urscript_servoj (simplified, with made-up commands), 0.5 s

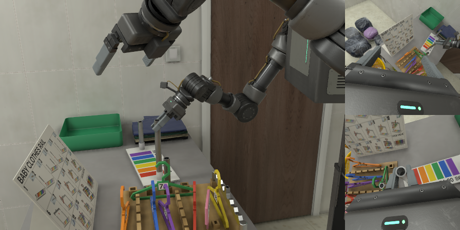R joints 28 4 -30 104 -31 -79 -132, 612 -38 1073, 69 22 -68, 31 -95 0, 21. L joints 95 69 -58 88 -78 16 -103, 592 450 1379, 59 -49 -64, -64 -77 0, 110. Torso joints 915. Base. Camera 442 1081 1472, 9 -95 -30, -100 -9 -3
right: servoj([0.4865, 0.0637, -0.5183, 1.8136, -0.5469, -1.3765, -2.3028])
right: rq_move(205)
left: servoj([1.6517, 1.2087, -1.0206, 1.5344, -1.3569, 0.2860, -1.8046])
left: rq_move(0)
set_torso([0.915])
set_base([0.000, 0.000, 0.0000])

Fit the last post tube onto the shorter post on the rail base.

right: servoj([0.4850, 0.0602, -0.5118, 1.8149, -0.5520, -1.3798, -2.3053])
right: rq_move(148)
left: servoj([1.6503, 1.2094, -1.0206, 1.5350, -1.3556, 0.2860, -1.8048])
set_base([0.000, 0.000, -0.0005])
